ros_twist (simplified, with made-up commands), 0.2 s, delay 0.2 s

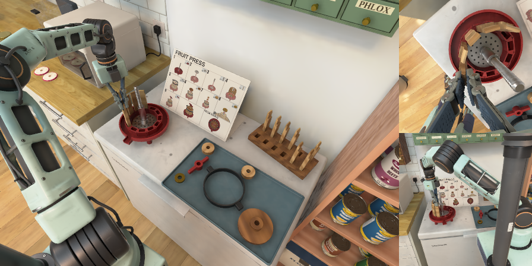R 456 357 187, -3 -7 -100, 89 -46 0, 6. Base. Camera 27 -236 815, 55 32 -77, 51 -86 1

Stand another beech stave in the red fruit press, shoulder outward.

twist: {linear: {x: -0.002, y: 0.002, z: -0.051}, angular: {x: 0.00, y: 0.00, z: 0.00}}
gripper: {position: 0.000}
cmd_vel: {linear: {x: 0.000, y: 0.000}, angular: {z: 0.00}}
